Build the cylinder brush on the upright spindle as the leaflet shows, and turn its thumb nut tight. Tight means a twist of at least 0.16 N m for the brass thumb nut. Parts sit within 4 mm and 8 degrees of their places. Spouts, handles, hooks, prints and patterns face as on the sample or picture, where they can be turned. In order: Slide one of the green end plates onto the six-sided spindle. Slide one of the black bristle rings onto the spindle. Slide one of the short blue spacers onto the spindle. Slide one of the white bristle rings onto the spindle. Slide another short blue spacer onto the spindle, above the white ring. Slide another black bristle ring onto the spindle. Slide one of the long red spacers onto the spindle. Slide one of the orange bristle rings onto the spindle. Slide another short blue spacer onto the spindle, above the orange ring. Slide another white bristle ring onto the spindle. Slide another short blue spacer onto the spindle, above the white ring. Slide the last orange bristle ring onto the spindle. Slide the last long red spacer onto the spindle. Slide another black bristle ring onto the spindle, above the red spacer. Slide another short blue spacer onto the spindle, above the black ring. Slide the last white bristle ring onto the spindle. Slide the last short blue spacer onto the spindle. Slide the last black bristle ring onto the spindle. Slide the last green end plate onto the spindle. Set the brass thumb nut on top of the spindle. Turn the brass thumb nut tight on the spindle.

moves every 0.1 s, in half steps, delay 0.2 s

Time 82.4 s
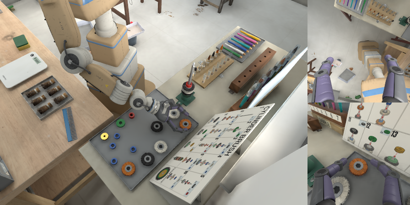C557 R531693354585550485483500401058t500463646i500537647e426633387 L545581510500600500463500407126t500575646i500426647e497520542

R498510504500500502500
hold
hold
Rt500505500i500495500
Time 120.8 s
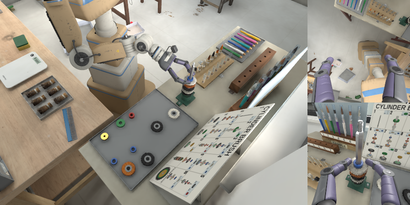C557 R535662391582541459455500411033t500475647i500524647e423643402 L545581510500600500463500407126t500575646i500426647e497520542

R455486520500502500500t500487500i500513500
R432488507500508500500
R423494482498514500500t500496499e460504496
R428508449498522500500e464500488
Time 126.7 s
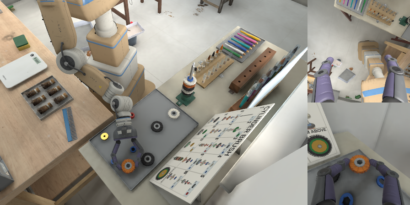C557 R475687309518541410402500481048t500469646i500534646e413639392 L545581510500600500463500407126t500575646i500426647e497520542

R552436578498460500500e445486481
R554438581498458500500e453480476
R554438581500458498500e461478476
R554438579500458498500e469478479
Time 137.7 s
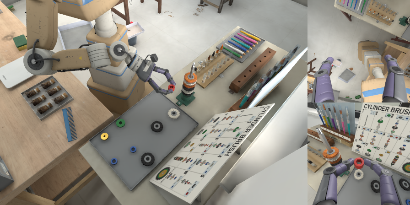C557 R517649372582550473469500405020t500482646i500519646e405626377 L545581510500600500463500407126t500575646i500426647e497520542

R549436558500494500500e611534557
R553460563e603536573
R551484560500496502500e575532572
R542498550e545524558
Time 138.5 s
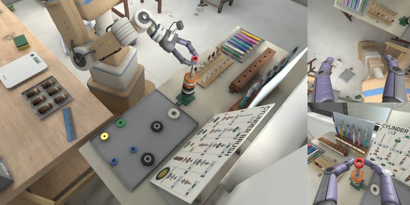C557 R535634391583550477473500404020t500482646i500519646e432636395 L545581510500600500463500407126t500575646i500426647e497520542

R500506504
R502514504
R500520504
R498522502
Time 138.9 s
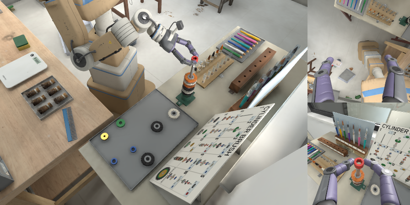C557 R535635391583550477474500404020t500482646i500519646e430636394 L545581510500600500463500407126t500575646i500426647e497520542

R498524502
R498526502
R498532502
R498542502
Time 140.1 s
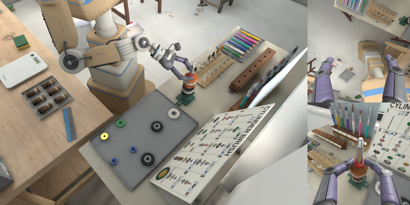C557 R535657391583550477473500404022t500481646i500520646e420637390 L545581510500600500463500407126t500575646i500426647e497520542

hold
Rt500497500i500501500
Rt500498500i500501500
Rt500498500
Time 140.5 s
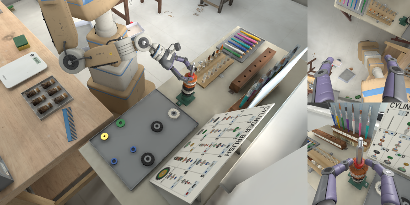C557 R535657391583550477473500404030t500477646i500524646e420637390 L545581510500600500463500407126t500575646i500426647e497520542

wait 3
R476492509t500488500i500512500
R451488512t500487500i500513500
R430496499498502498500
R421510476
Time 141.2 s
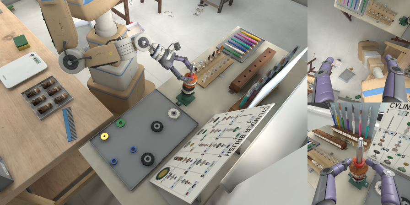C557 R532656392583550477474500404043t500469646i500529647e416637390 L545581510500600500463500407126t500575646i500426647e497520542

R428532449498504496500e421480472
R443548427498506494500e433476475
R452562416498508494500
R454566416498506494500
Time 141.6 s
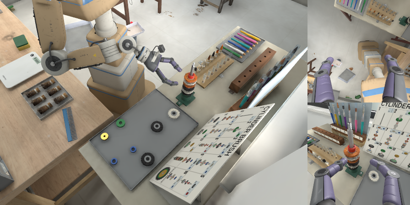C557 R518660385584548475472500404058t500462646i500537646e401634385 L545580510500600500463500407126t500575646i500426647e497520542

R454568422496506494500
R453570426496506494500
R457570428498508496500
R459570430498506496500
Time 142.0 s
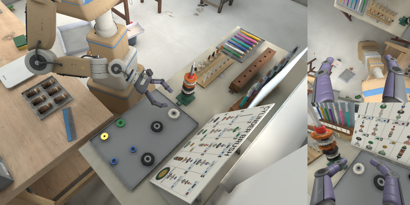C557 R509675367585544471468500405058t500462646i500537646e392632384 L545581510500600500463500407126t500575646i500426647e497520542

R467562440498506496500
R474544459
R485522479e510502500
R494504496498502500500e506500498
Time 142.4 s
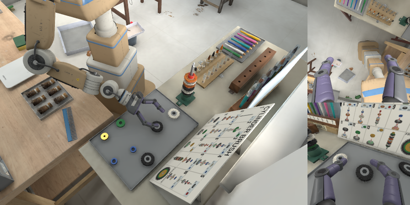C557 R501689353585541467464500407058t500462646i500537646e392634386 L545581510500600500463500407126t500575646i500426647e497520542

hold
hold
R500496502500500500500
hold
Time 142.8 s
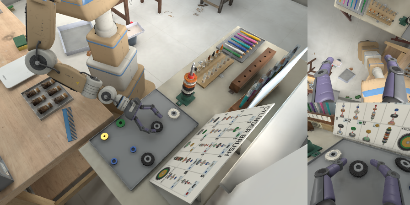C557 R500691351585541466463500407058t500462646i500537646e393633386 L545581510500600500463500407126t500575646i500426647e497520542

R498504502
R498520502
R498528502
R498526502
R498518504
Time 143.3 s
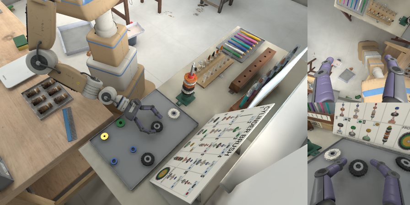C557 R500694351585541466463500407058t500462646i500537646e394635388 L545581510500600500463500407126t500575646i500426647e497520542

hold
hold
Rt500505500i500495500
hold
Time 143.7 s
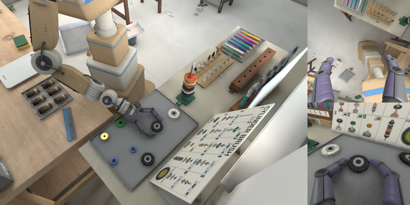C557 R500697351585540466463500407055t500464646i500536646e396636389 L545581510500600500463500407126t500575646i500426647e497520542

hold
Rt500501500i500498500
Rt500505499i500492499
Rt500508499i500487498
Rt500509498i500486497
Rt500510498i500486497
hold
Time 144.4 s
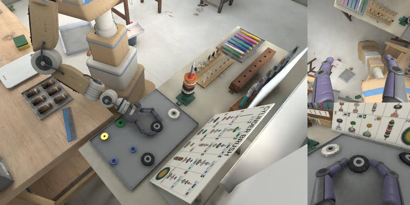C557 R500697351585540466463500407052t500465646i500534646e396636389 L545581510500600500463500407126t500575646i500426647e497520541

Ri500487498
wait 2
R498492502
R498482502
R500462502
R502444504
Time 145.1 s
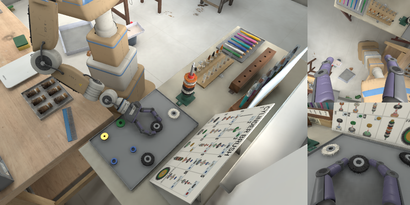C557 R500696351585541466463500407051t500465646i500534646e395636388 L545581510500600500463500407126t500575646i500426647e497520541

R511426517500496500500
R523414529500492500500e489468467
R532408538500490500500e498468466
R536402542500490498500e505470468
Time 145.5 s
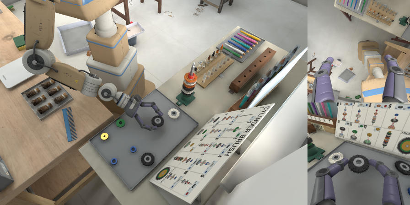C557 R502683354586541468465500406051t500465646i500534646e391631383 L545581510500600500463500407126t500575646i500426647e497520542

R538402546500490498500
R538402546500488500500
R538402546500488500500
R538402544500488500500
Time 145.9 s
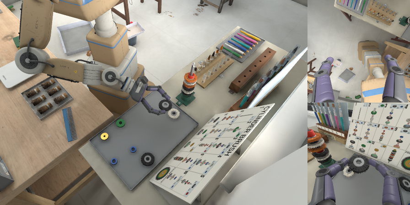C557 R510663363588541475472500404051t500465646i500534646e392625378 L545581510500600500463500407126t500575646i500426647e497520542

R538402544500488500500
R538404546500488500500e545476474
R542416550500488500500e555482481
R547428556500488500500e568494491
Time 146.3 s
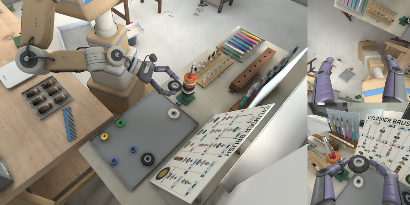C557 R518644372589541481480500402051t500465646i500534646e399620373 L545581510500600500463500407126t500575646i500426647e497520542

R553450565500490500500e576510507
R555474569500492500500e575522519
R551492562500492500500
R540502550
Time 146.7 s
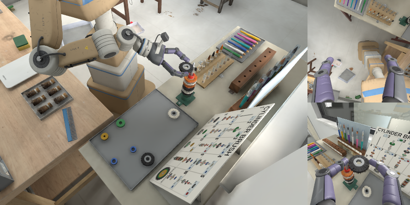C557 R529634384590541487486500401051t500465646i500534646e413621373 L545581510500600500463500407126t500575646i500426647e497520542

R521502529
R507500512
R498498504
hold
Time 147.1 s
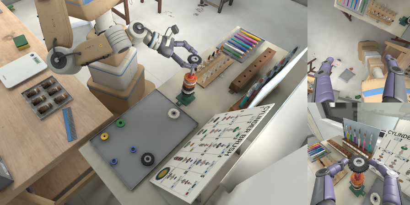C557 R535634390591541489488500401051t500465646i500534646e420624377 L545581510500600500463500407126t500575646i500426647e497520542

R498498502500498498500
R500506502
R500514502500496500500
R500520504
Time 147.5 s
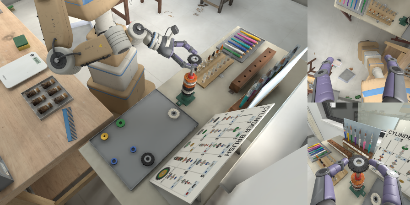C557 R535635390591540490489500401051t500465646i500534646e419625377 L545581510500600500463500407126t500575646i500426647e497520542

R498520502
R498520504
R498522502
R500526502
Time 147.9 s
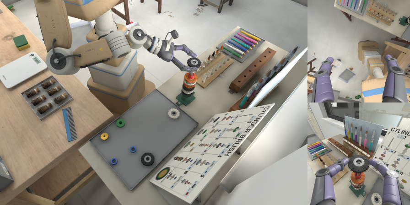C557 R535640390591541492491500400051t500465646i500534646e418626378 L545581510500600500463500407126t500575646i500426647e497520542

R500530502
R498540504
R498548504
R498540502e498512510
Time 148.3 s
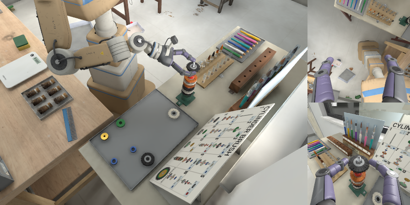C557 R535647390591541492491500400051t500465646i500534646e416629380 L545581510500600500463500407126t500575646i500426647e497520542

R498526502t500508499i500490498e500506506
Rt500503500i500497500e502502504
Rt500499500i500501500
R500498504t500497500i500503500
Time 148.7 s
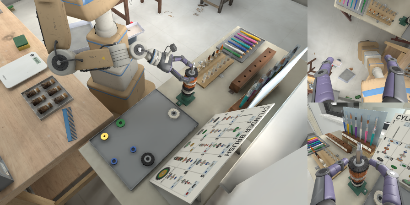C557 R535654390591541492491500400052t500465646i500534646e415631382 L545580510500600500463500407126t500575646i500426647e497520542

Rt500495500i500505500
hold
hold
hold
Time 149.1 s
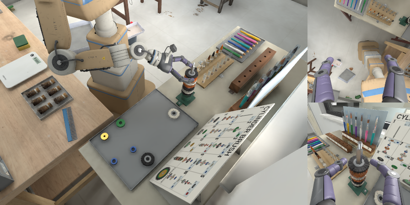C557 R535654390591541492491500400062t500460646i500539647e415631382 L545581510500600500463500407126t500575646i500426647e497520542

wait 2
R476490505
R452486506t500506500i500494500
R428490493t500512500i500488500
R419498476500502500500t500512500i500488500
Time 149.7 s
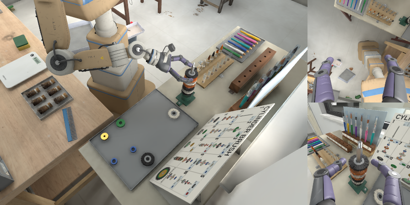C557 R531653391591541491491500400061t500461646i500539647e411630381 L545581510500600500463500407126t500575646i500426647e497520542

R422512452500506500500t500504500i500496500e427464473
R433528431500508500500t500504499i500493499e437462475
R440536421500508498500t500504500i500495500e447464482
R442538419500508500500t500503499i500496499
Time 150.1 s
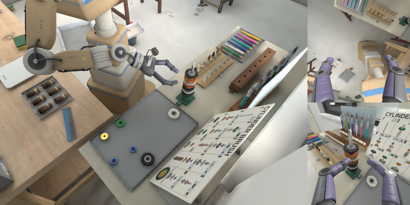C557 R515656381591541489487500401041t500471646i500529647e396623375 L545581510500600500463500407126t500575646i500426647e497520542

R440538419498508500500t500502500i500498500
R442540421498508500500t500502499i500496499
R440544419500508500500t500499501i500501501
R442546421500508500500t500502500i500496500
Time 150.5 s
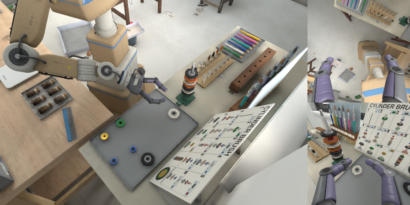C557 R503665364590541484482500402032t500475645i500524646e386617373 L545581510500600500463500407126t500575646i500426647e497520542

R443548423500508500500t500499501i500501501
R443548425498508500500t500501500
R441550423498508500500
R443550425500508500500
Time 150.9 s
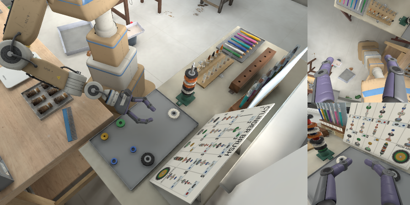C557 R491675347589540479477500403031t500475646i500523647e383616374 L545581510500600500463500407126t500575646i500426647e497520542

R445552425500510500500
R447550427500510500500
R457542442
R466530458500504500500
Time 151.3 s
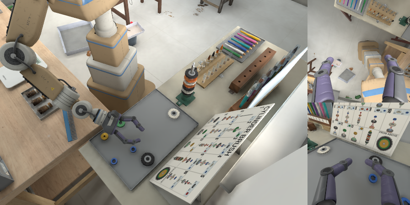C557 R480686331588540474472501404031t500475646i500524647e384620377 L545581510500600500463500407126t500575646i500426647e497520542

R481514479
hold
R500496502498502502500
hold
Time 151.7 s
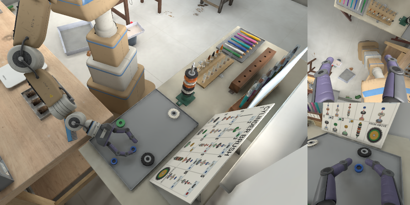C557 R475691325588540473470501405031t500475646i500524647e387623378 L545581510500600500463500407126t500575646i500426647e497520542

hold
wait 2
R498506502
R496516502
R496520502
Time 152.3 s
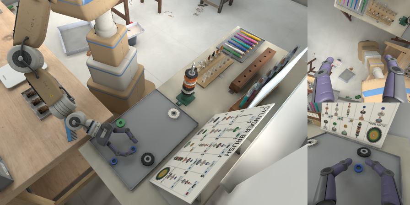C557 R475691325587541472470500405031t500475646i500524647e387623378 L545581510500600500463500407126t500575646i500426647e497520542

R498518502
R500516502
R500512504
hold
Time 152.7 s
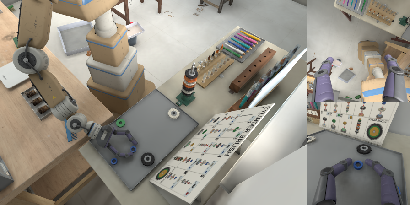C557 R475696324587540472470500405031t500475646i500524647e391627379 L545581510500600500463500407126t500575646i500426647e497520542

R498500504
Rt500504500i500495500
hold
Rt500505500i500494500
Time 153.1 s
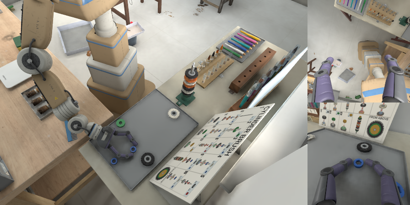C557 R475697324587540472470500405031t500476646i500524647e392627380 L545581510500600500463500407126t500575646i500426647e497520542

Rt500505500i500494499
Rt500505500i500493499
Rt500505500
Rt500503499i500496499
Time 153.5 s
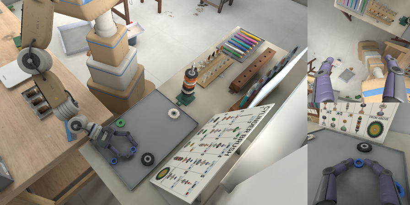C557 R475697325587540472470500405023t500480646i500519647e392627380 L545581510500600500463500407126t500575646i500426647e497520541

Rt500506498i500491497
Rt500509496i500486495
Rt500510496i500486495
Rt500510496
hold
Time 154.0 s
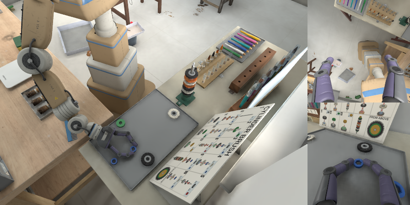C557 R475697325587540473470500405021t500480646i500518647e392627380 L545581510500600500463500407126t500575646i500426647e497520541

hold
R498494502
R498484502
R498464502
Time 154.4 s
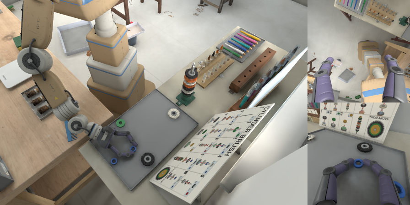C557 R475697325587540472470500405020t500481646i500518647e392627380 L545581510500600500463500407126t500575646i500426647e497520541

R502446508t500507498i500491497e467462478
R521432527500502500500t500505499i500494498
R540430548500504500500
R553428565500504500500
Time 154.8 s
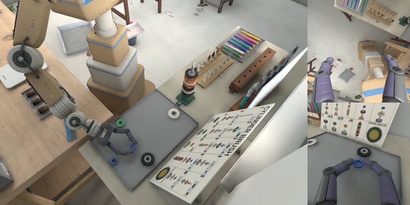C557 R477688326587541472469500405021t500480646i500518647e385620376 L545581510500600500463500407126t500575646i500426647e497520542

R557430569500504498500
R561430571500504498500
R561432571500506498500
R559432569500506500500e518504495
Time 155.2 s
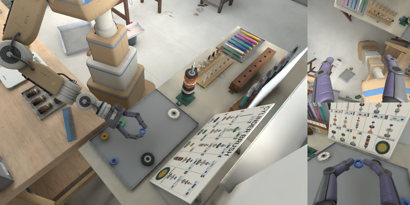C557 R489674340586541469465500406021t500480646i500518647e382616374 L545581510500600500463500407126t500575646i500426647e497520542

R559430571500504500500e526510495
R559430571500504500500e534518500
R559430571500504498500
R557430569500504498500
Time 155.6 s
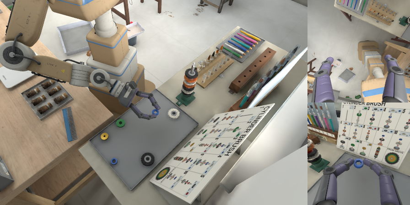C557 R501661353584541465462500408021t500480646i500518647e386618374 L545581510500600500463500407126t500575646i500426647e497520542

R557428567500504500500
R557428565500504500500
R557428567500504500500
R557430569500506500500
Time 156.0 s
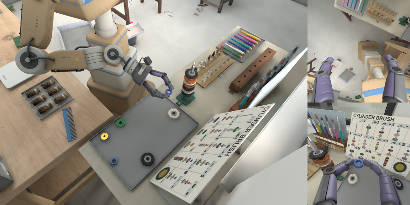C557 R513647367583541462459500409021t500480646i500518647e398626377 L545581510500600500463500407126t500575646i500426647e497520542

R559438569500506500500e603522525
R563454573500506500500e614496511
R561474573500506500500
R551492564
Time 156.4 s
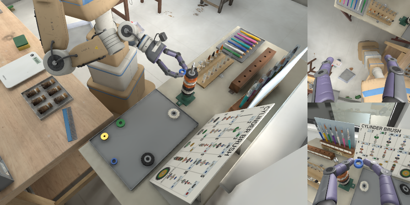C557 R526634381582541459455501411021t500480646i500518647e418630381 L545581510500600500463500407126t500575646i500426647e497520542

R538500550498504500500
R523502533
hold
hold
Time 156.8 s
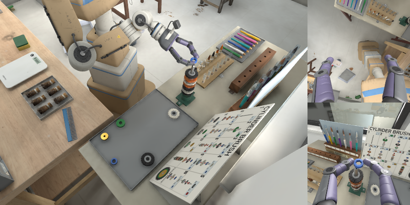C557 R535634390580540456452500412021t500480646i500518647e436622381 L545581510500600500463500407126t500575646i500426647e497520542

hold
hold
hold
R496498506
hold
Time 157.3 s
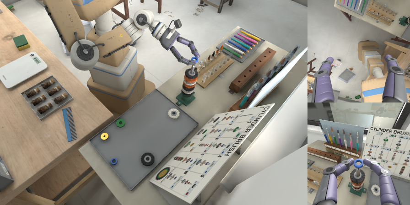C557 R535634391580541456452500412021t500480646i500518647e436622381 L545581510500600500463500407126t500575646i500426647e497520542

R496496506
hold
hold
R498506504500496500500
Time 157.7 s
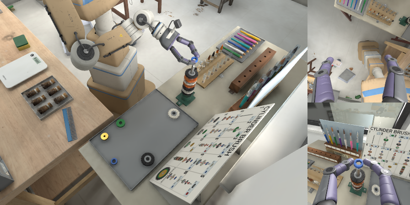C557 R535634391580541456452500412021t500480646i500518647e436621381 L545581510500600500463500407126t500575646i500426647e497520542

R500516502500494500500
R498524502
R498524502500498498500
R498524504
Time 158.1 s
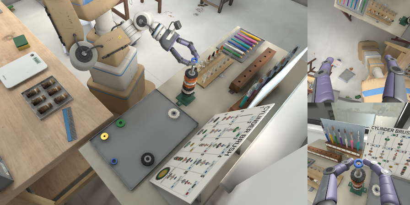C557 R535637391581541458455500411021t500480646i500518647e433626383 L545581510500600500463500407126t500575646i500426647e497520542

R498526504
R498536504
R498542504
R496540504
